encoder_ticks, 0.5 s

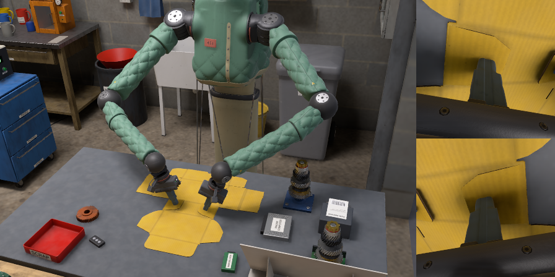R joints 55 29 -77 84 73 -65 49, 802 -16 842, -1 35 -94, 1 -94 -35, 0. L joints 67 38 -96 87 87 -53 46, 800 127 842, 0 -36 -93, 2 -93 36, 0. Torso joints 863. Base. Camera 2141 638 2032, -81 -29 -51, -32 95 -4
2672,2372,1168,3002,2879,1305,2610,0,2810,2483,954,3035,3037,1448,2577,0,863,0,0,2048

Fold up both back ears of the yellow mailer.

2698,2389,1159,3032,2865,1260,2644,0,2843,2497,941,3064,3015,1403,2613,0,862,0,0,2048
